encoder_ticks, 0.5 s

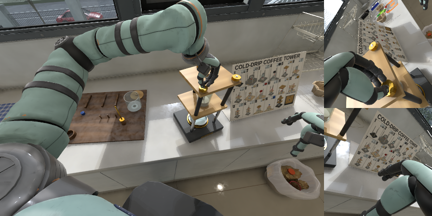R joints 65 85 -44 143 96 -100 107, 398 -227 1053, 0 0 -100, 100 0 0, 81, tips 13 -10 103, 18 89 104, 3 90 105. L joints 90 51 -55 115 102 -93 75, 461 31 1117, 0 -1 -100, -80 60 0, 5, tips 13 -32 102, 20 -50 104, 5 -50 104. Torso joints 260. Base. Head 22 45. Camera 124 30 1382, 58 27 -77, 37 -93 -4
2782,3011,1545,3675,3135,915,3263,81,13,-10,103,18,89,104,3,90,105,3067,2632,1422,3355,3207,994,2899,5,13,-32,102,20,-50,104,5,-50,104,260,0,0,2048,2299,2557

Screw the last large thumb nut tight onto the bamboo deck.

2782,3010,1545,3675,3135,915,3264,81,13,-10,103,18,89,104,3,90,105,3063,2634,1422,3358,3203,996,2898,16,12,-25,104,20,-54,106,6,-53,105,260,0,0,2048,2299,2557
